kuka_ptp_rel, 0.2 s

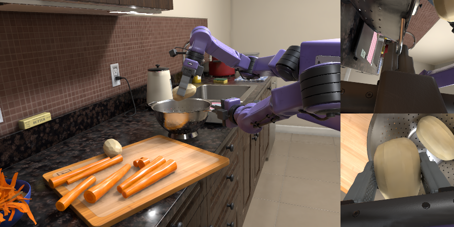R joints 135 105 69 126 48 114 16, 414 -439 182, 40 1 -92, -49 -84 -22, 64. L joints 93 -16 65 89 141 -32 -113, 311 -370 122, 6 -100 -5, 4 -5 100, 6. Torso joints 772. Camera 812 563 402, -31 -91 -27, -94 34 -6

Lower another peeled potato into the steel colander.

R: PTP_REL {A1 -0.02, A2 0.20, A3 0.15, A4 0.09, A5 -0.05, A6 0.13, A7 -0.16}
R: GRIP(59.0)
L: PTP_REL {A1 0.08, A2 -0.10, A3 0.00, A4 0.03, A5 0.23, A6 -0.07, A7 -0.13}
L: GRIP(5.0)
